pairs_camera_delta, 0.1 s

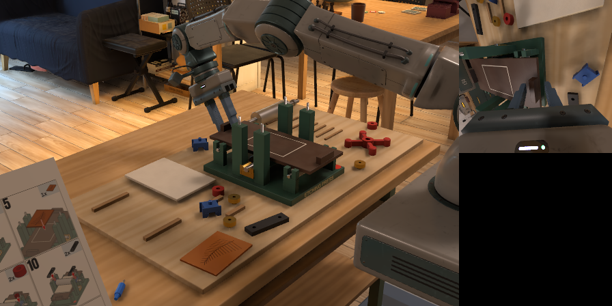R -3 -64 1377, 39 92 6, -63 22 74, 38. Base. Camera 615, -2 -91 -42

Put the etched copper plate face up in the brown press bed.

position x=-1 y=-24 z=-11 | base forward=+0 left=+0 turn_left=+0.0
